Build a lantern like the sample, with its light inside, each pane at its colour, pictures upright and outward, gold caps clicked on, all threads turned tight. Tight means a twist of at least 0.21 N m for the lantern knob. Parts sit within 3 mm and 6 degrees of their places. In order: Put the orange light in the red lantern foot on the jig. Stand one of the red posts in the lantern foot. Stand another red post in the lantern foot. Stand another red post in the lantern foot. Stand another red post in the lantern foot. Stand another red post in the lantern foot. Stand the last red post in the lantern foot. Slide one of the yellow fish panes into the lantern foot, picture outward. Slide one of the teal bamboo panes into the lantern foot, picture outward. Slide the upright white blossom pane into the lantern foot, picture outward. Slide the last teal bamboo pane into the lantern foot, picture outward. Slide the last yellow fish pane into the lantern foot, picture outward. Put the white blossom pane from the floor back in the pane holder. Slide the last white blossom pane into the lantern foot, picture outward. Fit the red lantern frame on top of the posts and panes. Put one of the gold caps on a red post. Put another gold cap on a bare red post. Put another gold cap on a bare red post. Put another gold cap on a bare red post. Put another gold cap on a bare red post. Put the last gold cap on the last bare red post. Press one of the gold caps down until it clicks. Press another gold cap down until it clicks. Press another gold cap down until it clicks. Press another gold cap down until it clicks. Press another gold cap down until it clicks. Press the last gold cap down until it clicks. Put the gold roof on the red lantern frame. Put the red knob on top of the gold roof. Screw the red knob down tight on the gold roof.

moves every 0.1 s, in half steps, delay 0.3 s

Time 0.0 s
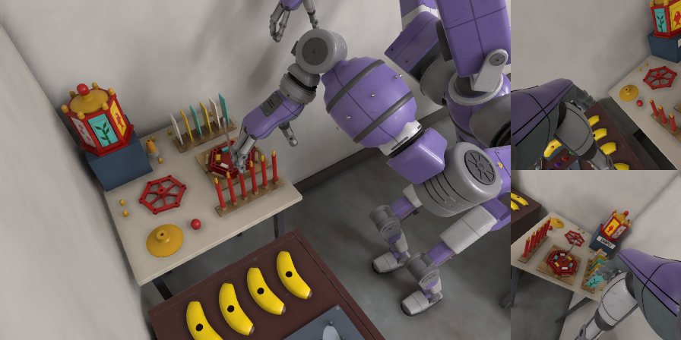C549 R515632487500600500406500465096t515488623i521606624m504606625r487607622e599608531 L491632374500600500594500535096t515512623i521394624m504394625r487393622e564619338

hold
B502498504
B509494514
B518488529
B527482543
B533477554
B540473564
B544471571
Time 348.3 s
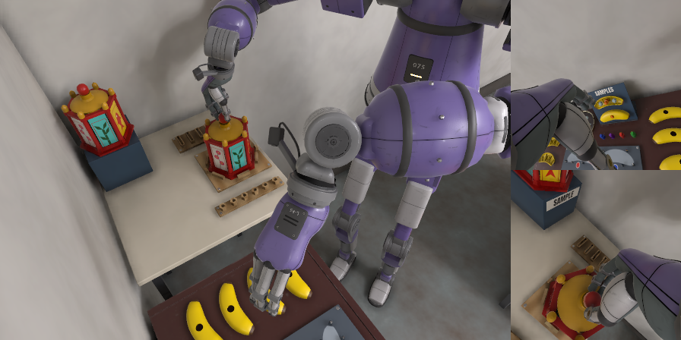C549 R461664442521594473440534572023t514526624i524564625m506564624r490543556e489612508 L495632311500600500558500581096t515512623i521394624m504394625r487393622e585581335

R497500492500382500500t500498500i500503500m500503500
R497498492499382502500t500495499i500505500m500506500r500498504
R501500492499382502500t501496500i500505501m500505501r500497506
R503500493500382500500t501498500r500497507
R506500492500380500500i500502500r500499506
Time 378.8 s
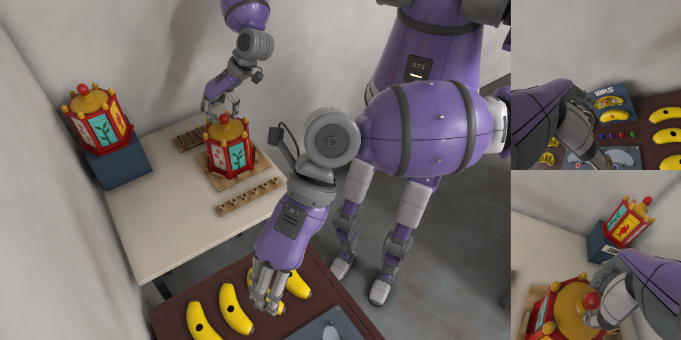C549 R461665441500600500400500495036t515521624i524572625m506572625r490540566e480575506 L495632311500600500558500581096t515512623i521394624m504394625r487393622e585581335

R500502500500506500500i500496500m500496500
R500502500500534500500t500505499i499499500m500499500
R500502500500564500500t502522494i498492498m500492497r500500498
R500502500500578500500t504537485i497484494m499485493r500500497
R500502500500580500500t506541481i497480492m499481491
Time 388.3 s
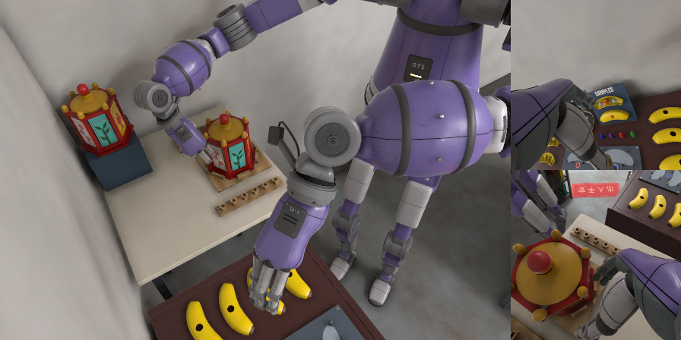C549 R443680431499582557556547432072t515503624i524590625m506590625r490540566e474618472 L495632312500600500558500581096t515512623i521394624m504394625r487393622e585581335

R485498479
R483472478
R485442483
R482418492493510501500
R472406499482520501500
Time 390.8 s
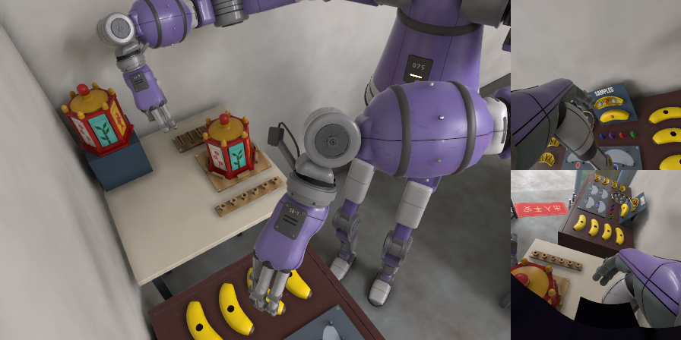C549 R428648428510595529529525408072t515503624i524590625m506590625r490540566e471606478 L495632311500600500558500581096t515512623i521394624m504394625r487393622e585582335

done
